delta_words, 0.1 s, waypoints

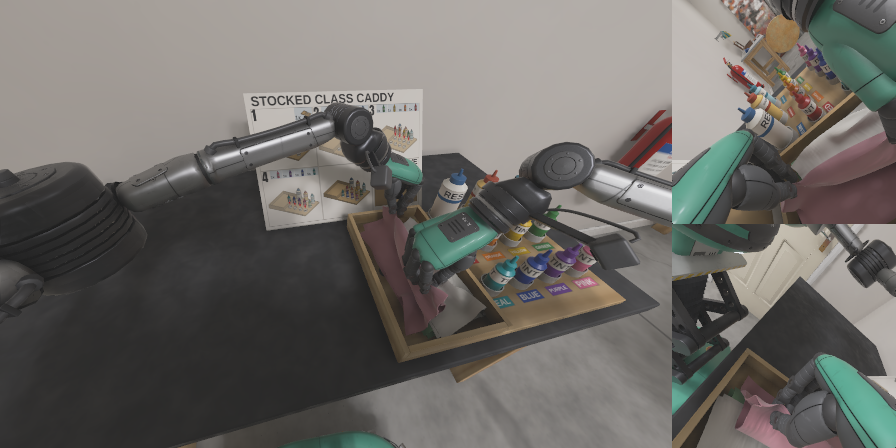R 156 321 196, 0 100 1, -97 0 -23, 0, tips 15 35 124, 20 49 125, 4 47 125, -13 47 122, -28 49 110. L 140 302 369, 8 99 13, -97 11 -22, 0, tips 15 -39 126, 23 -52 126, 4 -51 126, -12 -47 122, -28 -49 109. Base. Head -9 31. Camera 400, 2 69 72, 100 -3 0

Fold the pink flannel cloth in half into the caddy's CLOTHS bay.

R right 4 down 3 away 2 tipaway 0t501518494i500492497m500496498r500500500l500500500 L right 7 down 5 away 3t502476491i498512496m501507496r500499500l500501500 B500500500 E496501
